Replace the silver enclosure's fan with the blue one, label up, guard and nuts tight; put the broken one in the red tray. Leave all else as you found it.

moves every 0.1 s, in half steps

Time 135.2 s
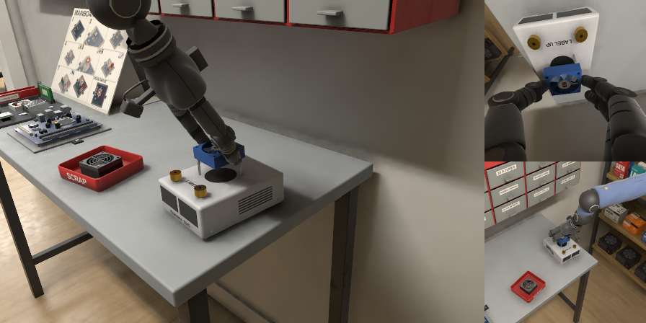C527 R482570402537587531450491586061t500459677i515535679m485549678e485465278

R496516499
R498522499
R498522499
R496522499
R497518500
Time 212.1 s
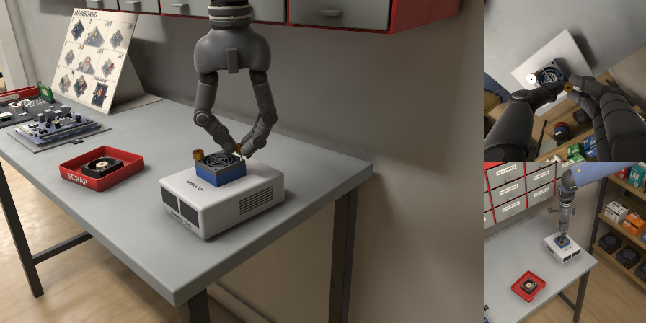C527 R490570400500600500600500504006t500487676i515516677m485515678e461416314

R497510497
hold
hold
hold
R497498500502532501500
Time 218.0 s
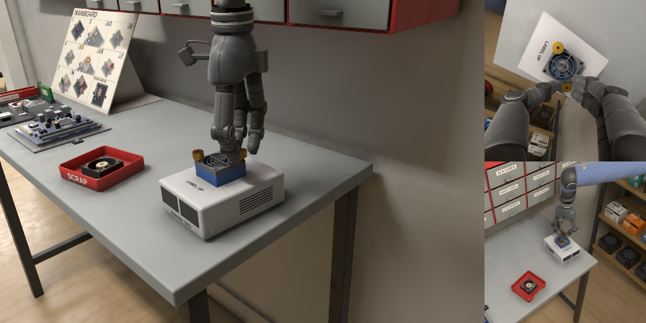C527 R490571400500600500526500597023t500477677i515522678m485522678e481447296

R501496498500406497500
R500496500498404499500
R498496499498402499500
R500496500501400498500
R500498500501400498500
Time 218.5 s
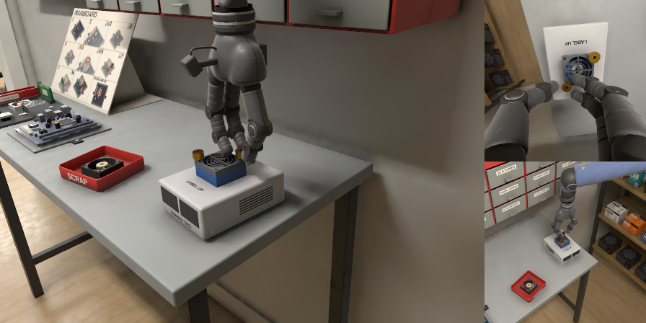C527 R491571400500600500439500580023t500477677i515522678m485522678e477440299

R499496502501402498500
R499496502500402500500
R499496502498404499500
R499496502500408497500e494490513
R497496500501414498500
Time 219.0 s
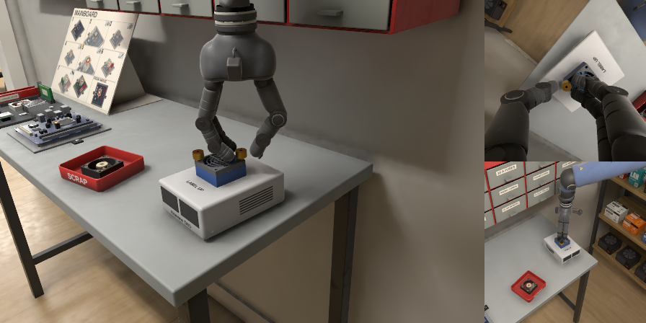C527 R492571401500600500400500501023t500477677i515522678m485522678e473433303

R497496500501412498500
R496496502501406498500
R496496502500404500500
R496496502501402498500
R496496502501400498500
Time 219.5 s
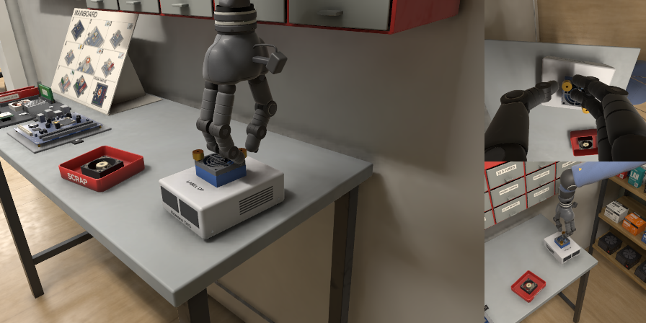C527 R491571401500600500435500424023t500477677i515522678m485522678e469426308

R496496499500400497500
R496498499500398497500
R493498499501398498500
R494496498500398500500
R495496496500396500500
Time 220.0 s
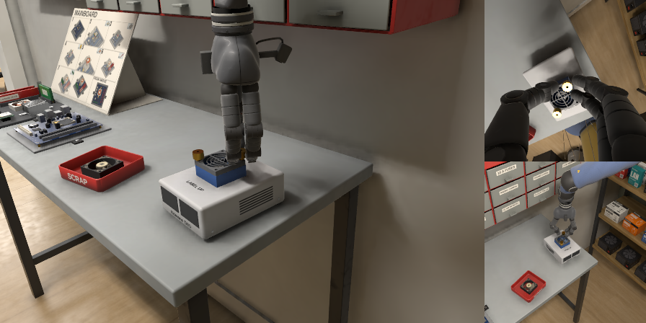C527 R491571401500600500525500403023t500477677i515522678m485522678e461417315

R496498499501396498500
R496498499501396498500
R497496497501398498500
R497496495500400500500e482486524
R497496495500410500500e508508499
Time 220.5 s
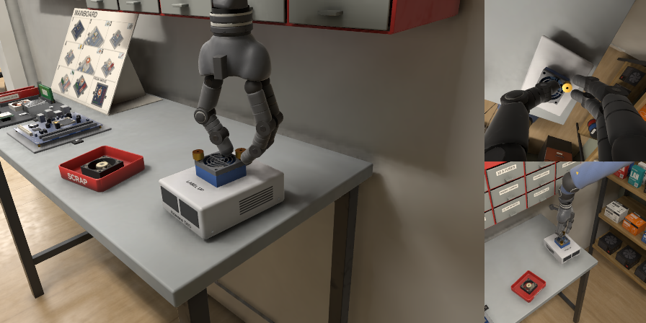C527 R490571401500600500594500466023t500477677i515522678m485522678e454410322

R498496496501428498500e529528477
R498496499501460498500e525526482
hold
hold
Rt500503500i500499500m500499500
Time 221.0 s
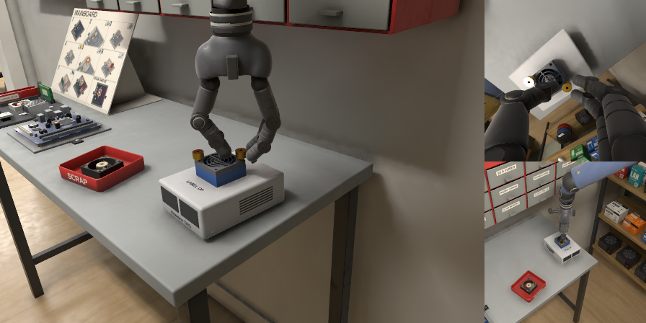C527 R490571401500600500600500500023t500477677i515522678m485522678e457413319

Rt500507500i500495501m500495501
R500498497500500500500t500507500
Rt500507500i500495501m500495501
Ri500493499m500493499
Rt500505500i500493499m500493499
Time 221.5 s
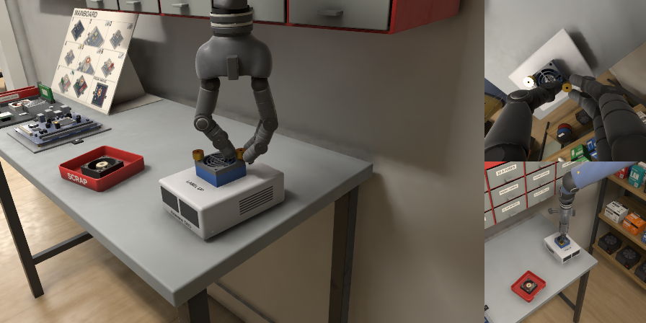C527 R490571400500600500600500499010t500484677i515516679m485516679e457413319

Rt500507499
Rt500508498i500494499m500492498
Rt500509496i500491497m500490496
Rt500510495i500490496m500489496
Ri500490496
Rt500510495i500491496m500489496
Rt500511494m500490496
R497496497500506500500e511512496
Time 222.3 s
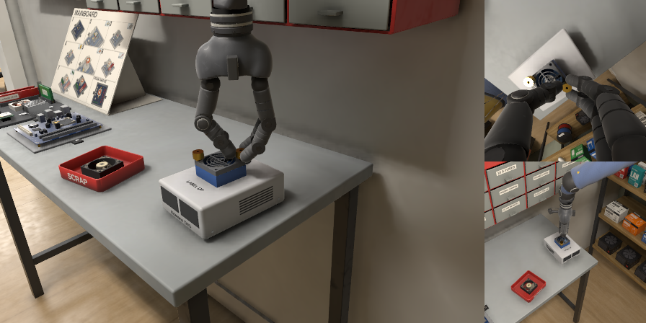C527 R490572401500600500600500499004t500485677i515510678m485512679e457413319

R497496500500530500500e536538475
R498496499500560500500e545548467
R500496500499584502500
R499494502499596502500
R499494502500602500500t500503501i500502501m500492497
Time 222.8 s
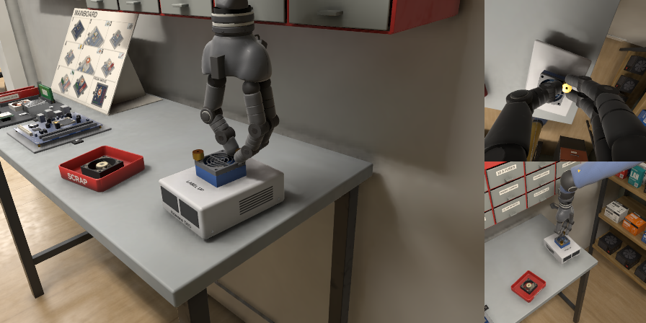C527 R491572401500600500577500436004t500485676i515509678m485512679e465421312

R497496500500604500500t500504501i500504501m500493497
R498494499500602500500t500506501
R500496500500600500500t500509499i500503501m500495498
R500498500500596500500t500510496i500501500e527542483
R498498499500590500500t500510495i500498500m500496499
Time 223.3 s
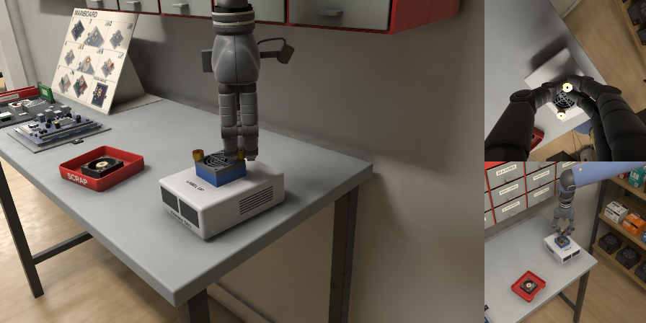C527 R491571401500600500495500400005t500486678i515514679m485513679e471430306

R500498497499586502500
R498498496499588502500e511518499
R498498496500594500500
R498496496500596500500t500500499i500496499
R498498496499598502500t500501498i500494498m500496499
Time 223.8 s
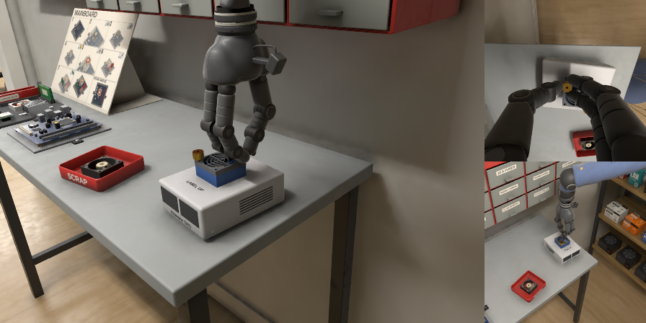C527 R492571401500600500420500439006t500484678i515512679m485513679e475436302

R498498496500598500500t500501497i500493497m500497499
R498496496500598500500t500504496i500493497
R497496497500598500500t500506496i500494497
R498496499500598500500t500508497
R498496499500598500500
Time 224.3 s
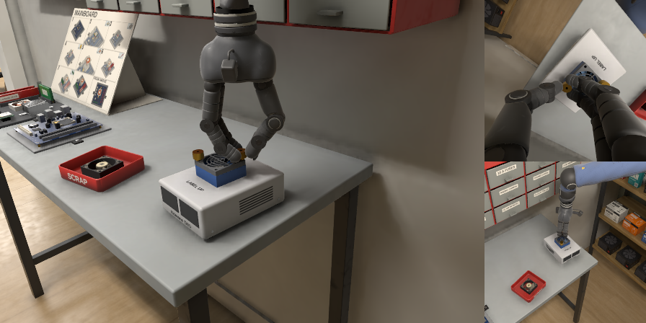C527 R492572400500600500404500527005t500485675i515510678m485514680e479443299

R497496497500598500500
R497496497500598500500
R496496499502598501500t500502502i500500501e514532493
R496496499502598501500t500504502m500497499
R497496500500596500500t500505501
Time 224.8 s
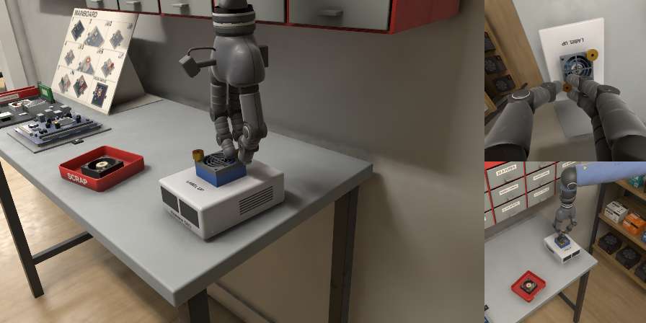C527 R491571400500600500463500593006t500485678i515512679m485514680e482450296

R497498500499594502500t500506500i500499499
R497498500499594502500t500507498i500498498m500498499e511526496
R497498500500594500500t500507496
R497500500500594500500
R497498500500592500500
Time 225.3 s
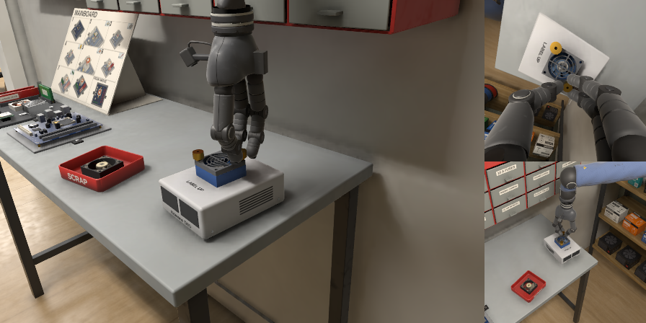C527 R490572400500600499549501587005t500486677i515512678m485515680e483455295

R499498502500586500500e503506500
R499498502500576500500
R500496500500548500500
hold
R500498497501502498500
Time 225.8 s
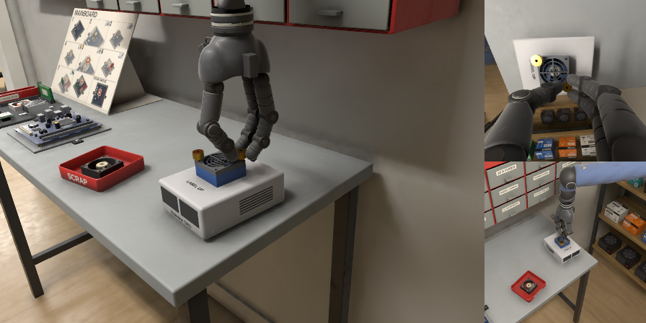C527 R490572400500600500582501557006t500485677i515512678m485515679e484455295

Rt500501499i500498500
Ri500496500
hold
Ri500499500m500499500
R500496497t500501500i500502499m500501500
Rt500499500i500504499m500503500
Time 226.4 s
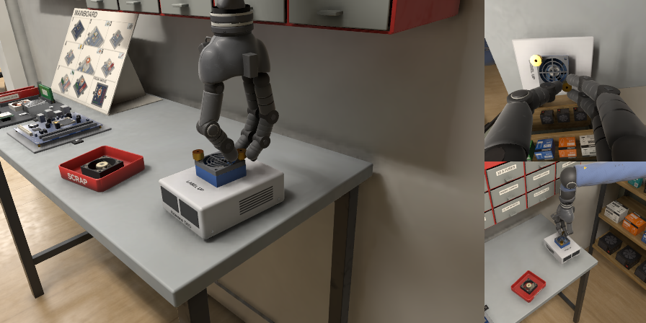C527 R490571400500600500582500557008t500484677i515512679m485515679e484456295

R498496499500496500500t500498500i500505500m500504500
R498496499500470500500t500497500i500505500m500505500
R497496497498442499500t500492499i500509500m500507499e488470511
R497494497500420497500t500494499i500506500m500505499e482454516
R498494499501406498500t500496499m500503499
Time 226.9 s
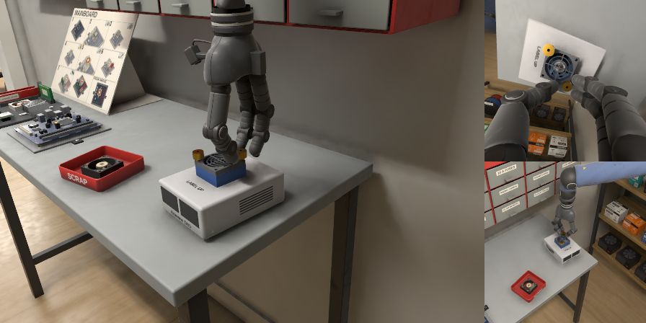C527 R490571400500600500547500588023t500476677i515521678m485522678e482450296

R501496498500402500500i500501500
R501498498500402500500
R500496500500402500500
R498496499501402498500
R500496500501402498500
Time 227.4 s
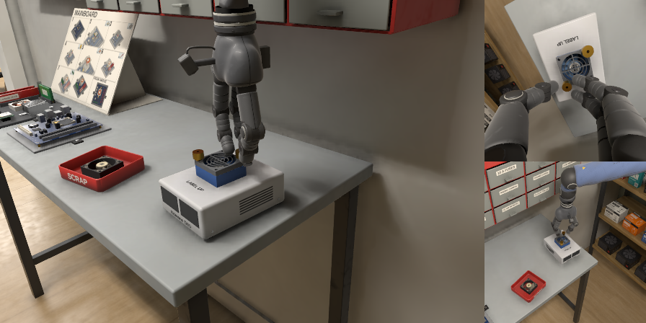C527 R491571400500600500458500591024t500476676i515522678m485522678e478443298

R500496500501402498500
R499496502500402497500
R499496502500402497500
R499496502500402500500
R499496502500406500500
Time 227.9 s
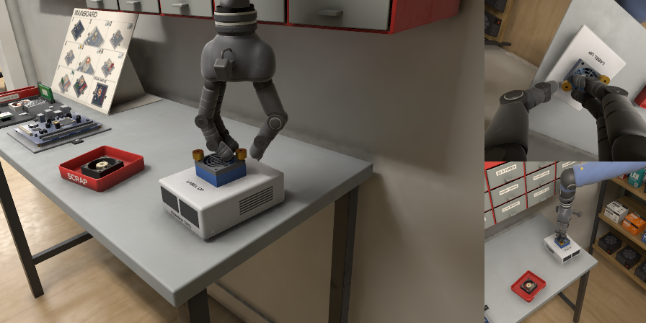C527 R492571400500600500402500522024t500476676i515522678m485522678e474435302

R497496500501410498500e497496510
R497496500501414498500
R498498499500412500500
R496496502501406498500
R495496503501402498500
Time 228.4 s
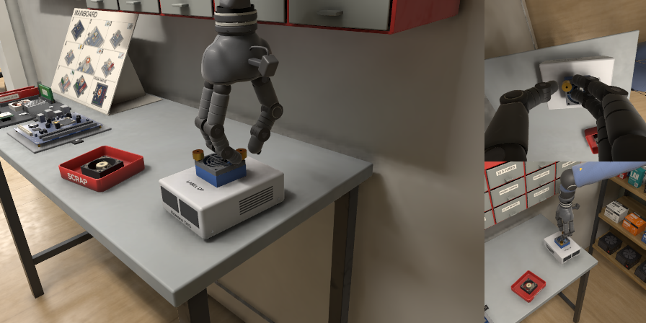C527 R492571401500600500420500440024t500476676i515522678m485522678e471429306

R496496502500400497500
R497496500500398497500
R496496499500398500500
R496496499500398500500
R496498499501398498500
